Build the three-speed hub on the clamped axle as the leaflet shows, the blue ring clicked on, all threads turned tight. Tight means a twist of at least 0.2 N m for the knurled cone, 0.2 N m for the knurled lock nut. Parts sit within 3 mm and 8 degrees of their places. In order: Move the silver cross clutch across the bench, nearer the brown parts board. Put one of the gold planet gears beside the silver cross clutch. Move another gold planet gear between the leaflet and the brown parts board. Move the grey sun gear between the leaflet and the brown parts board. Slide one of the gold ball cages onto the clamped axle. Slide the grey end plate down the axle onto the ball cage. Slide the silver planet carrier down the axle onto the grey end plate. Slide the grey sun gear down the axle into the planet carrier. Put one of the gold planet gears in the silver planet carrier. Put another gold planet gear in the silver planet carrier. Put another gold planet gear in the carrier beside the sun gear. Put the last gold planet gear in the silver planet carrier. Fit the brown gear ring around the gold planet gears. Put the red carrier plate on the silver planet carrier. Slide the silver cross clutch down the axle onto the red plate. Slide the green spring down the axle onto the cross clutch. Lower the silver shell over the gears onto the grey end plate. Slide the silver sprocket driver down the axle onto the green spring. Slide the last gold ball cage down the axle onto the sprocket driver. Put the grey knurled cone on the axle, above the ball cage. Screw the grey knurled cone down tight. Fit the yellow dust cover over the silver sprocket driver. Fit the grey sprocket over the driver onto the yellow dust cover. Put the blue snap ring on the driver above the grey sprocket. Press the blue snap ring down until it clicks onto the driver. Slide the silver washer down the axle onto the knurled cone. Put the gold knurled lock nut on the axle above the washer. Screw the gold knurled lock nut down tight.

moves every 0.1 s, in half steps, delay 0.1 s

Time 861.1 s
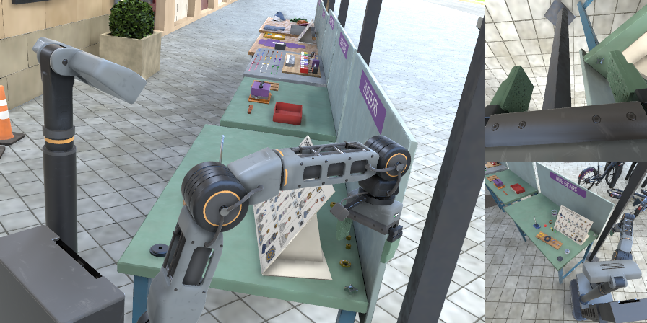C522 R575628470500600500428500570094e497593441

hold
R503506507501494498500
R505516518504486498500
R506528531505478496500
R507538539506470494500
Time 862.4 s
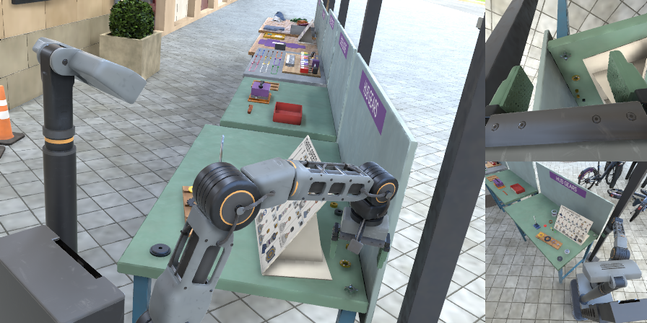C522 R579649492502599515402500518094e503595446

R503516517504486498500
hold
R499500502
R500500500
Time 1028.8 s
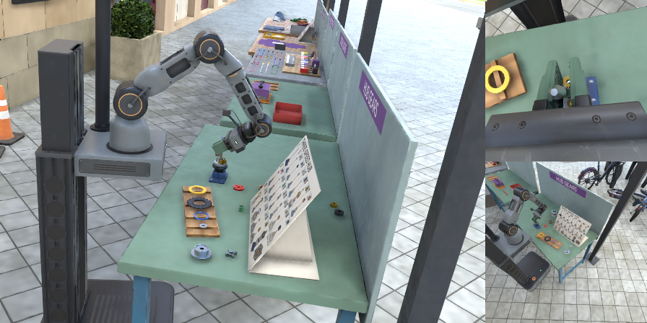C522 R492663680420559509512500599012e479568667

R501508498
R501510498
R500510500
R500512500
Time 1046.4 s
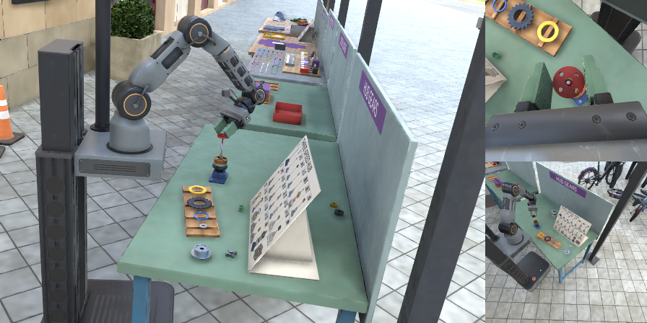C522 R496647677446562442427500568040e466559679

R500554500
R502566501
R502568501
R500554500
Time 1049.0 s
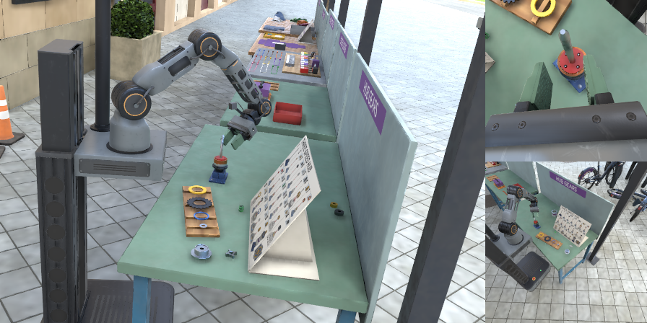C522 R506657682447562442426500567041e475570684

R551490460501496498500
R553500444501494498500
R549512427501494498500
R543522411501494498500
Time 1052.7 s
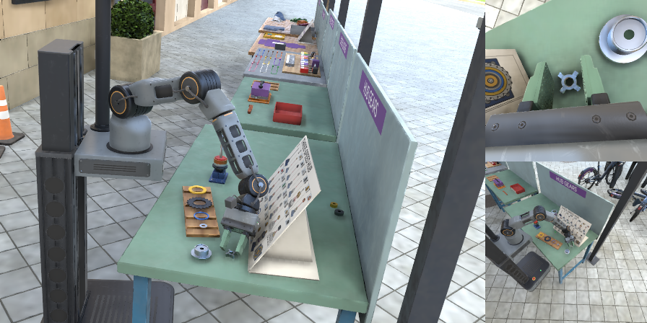C522 R512687547475570433406500535036e477589614

hold
R500500500500500500495
hold
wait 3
R500500500500500500495
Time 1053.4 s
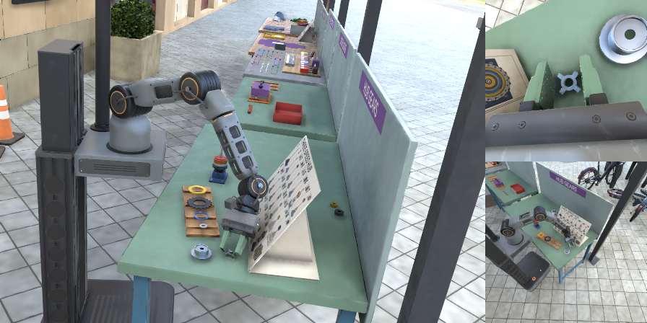C522 R512687547475570433406500535031e478589614

hold
R500500500500500500495
hold
R500500500500500500495
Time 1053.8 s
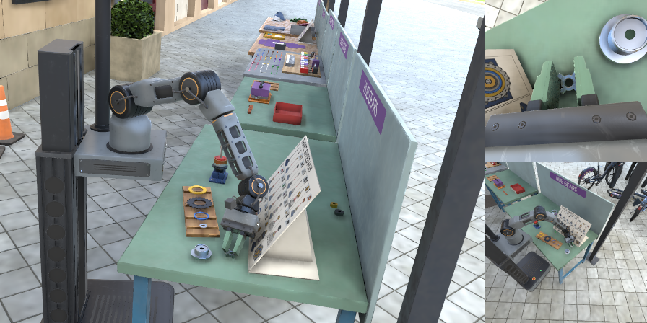C522 R512687546475570433406500535021e478589614

hold
R500500500500500500495
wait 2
R499482509
R497464522500498500500
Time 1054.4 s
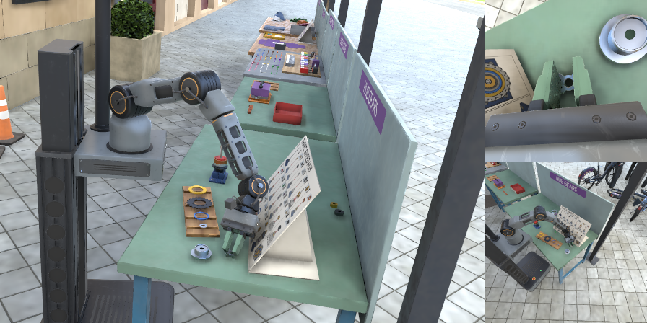C522 R512687547475570433406500535019e477588614

R496450545500492500500
R492446565500488500500
R489446584500484500500
R488448596500480500500
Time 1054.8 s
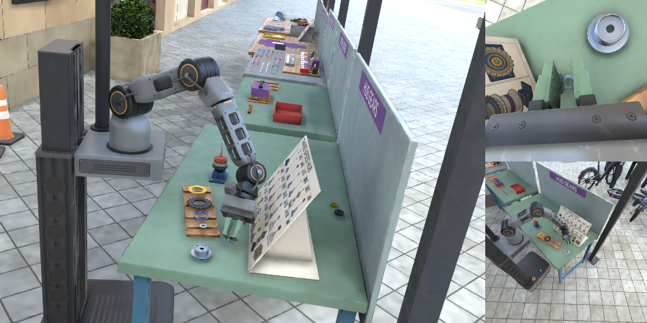C522 R510676557480570431404501529018e474574622

R488450603499478502500
R490452604499478502500
R489456606500478500500
R488460608502476501500
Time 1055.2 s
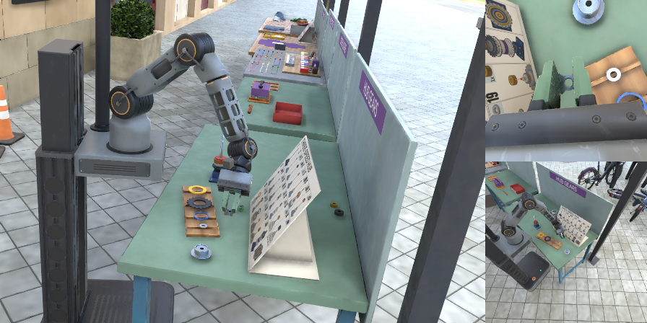C522 R508666579491569428401500513018e467560636

R488460608502474501500
R488460608500474500500
R488462608500474500500
R489464609500474500500
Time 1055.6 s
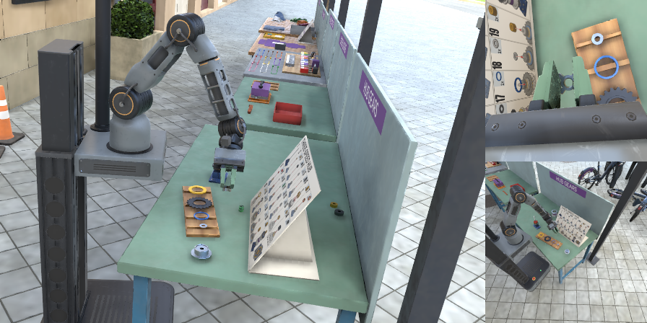C522 R505658601504569428400501495018e457550649

R489464609502474501500
R489464609502474501500
R488466610500474500500
R488466610500474500500
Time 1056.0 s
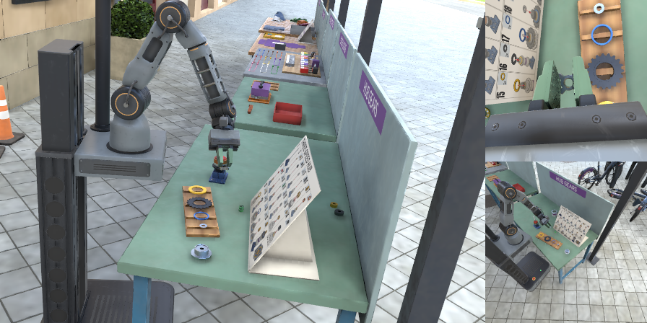C522 R502650624518570430403500476018e445544659

R488466610502474501500
R490468611502474501500
R489470613500476500500
R488472615500476500500
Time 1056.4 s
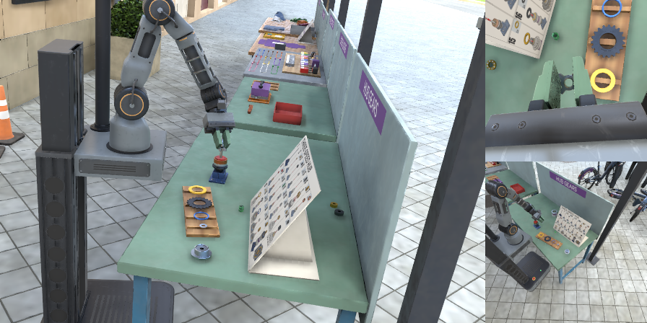C522 R499643647531569435409501458018e434541663

R488478615502478501500
R489484613502480501500
R491492605502482501500
R493500592500484500500
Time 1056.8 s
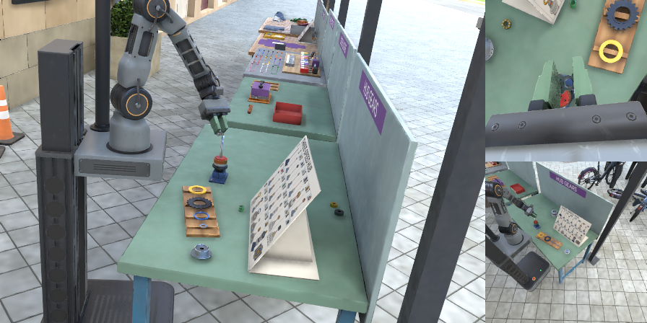C522 R496639670540570440417501445018e431541667

R500510565500488500500
R505516539
R507512519
R503504507
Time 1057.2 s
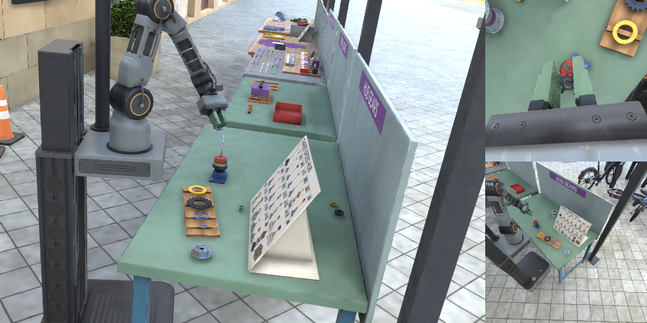C522 R496640682544569443421500439018e433542671

hold
hold
R512500486499494502500
R522502474499492502500
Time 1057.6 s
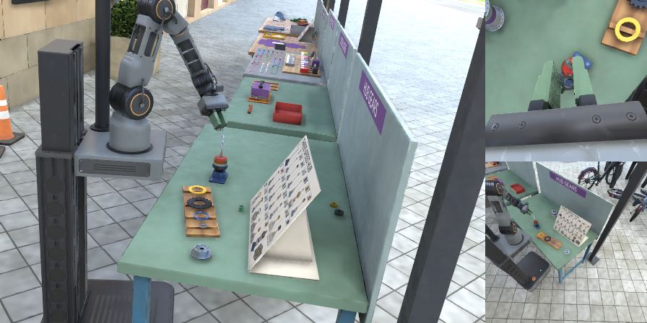C522 R496641682544570443421500439018e434542672

R523508472500492500500
R517514478500494500500
R508518488
R503520495500498500500
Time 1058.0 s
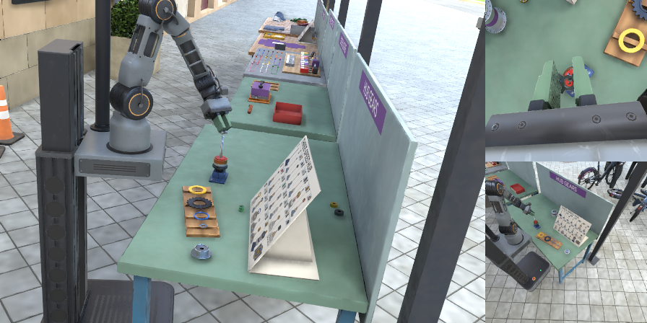C522 R500643677546570445424500435018e435542671

R500524500
R500532500
R502550501
R502566501
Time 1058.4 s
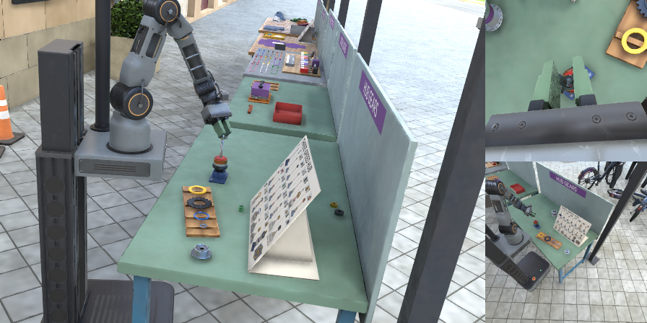C522 R500649677547570446425500434018e441545675

R502570501
R502562501
R502546501
R501530503
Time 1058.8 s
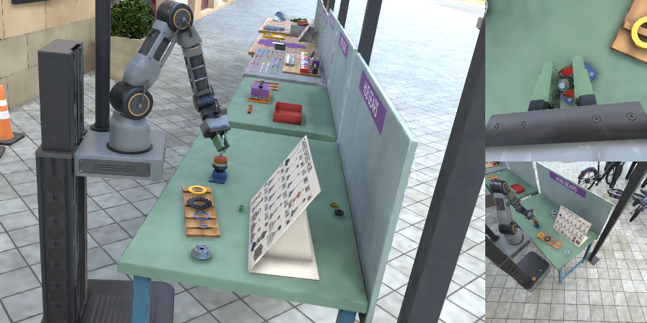C522 R500663677547570446425499434018e451551683

R501514503
hold
R502500501
hold
R502500501500500500511
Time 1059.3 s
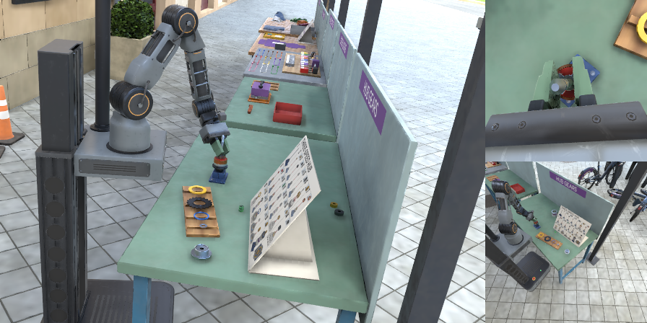C522 R500666677547570446424499435018e452552684

hold
hold
hold
R497496501
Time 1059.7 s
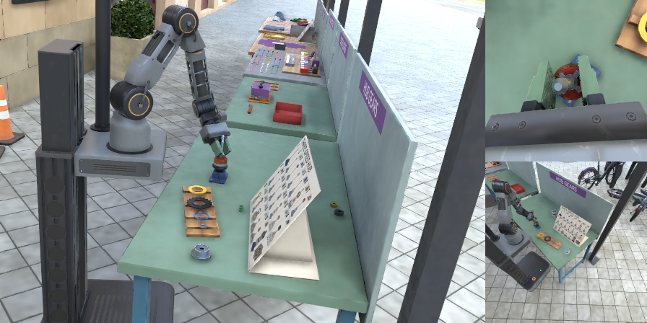C522 R501666677547570446424499434030e453552684

R492486509
R483472518
R478460526
R477454528
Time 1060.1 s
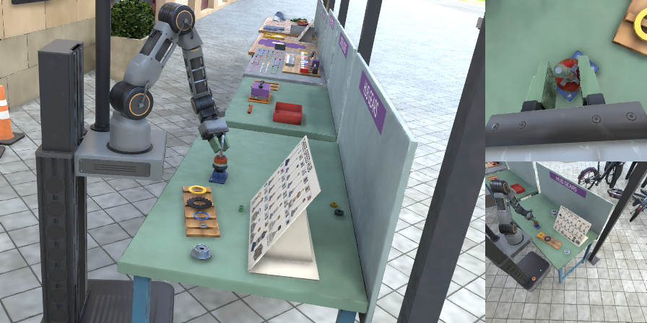C522 R498661680547570446425500434030e447549683

R480448523
R489438512498500499500
R503428492
R519426472498498499500
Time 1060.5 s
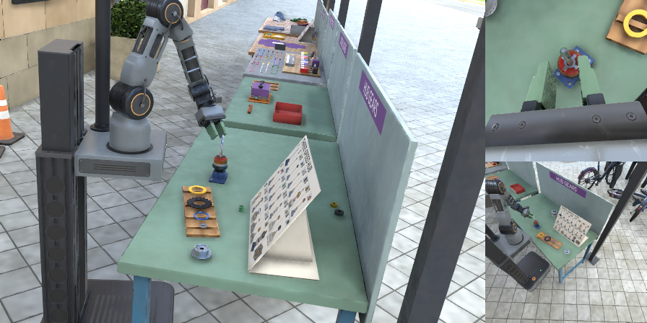C522 R495648683547569445425500434030e437544676

R541452443497498498500
R557486420
R563516410497498498500
R560528408497498498500
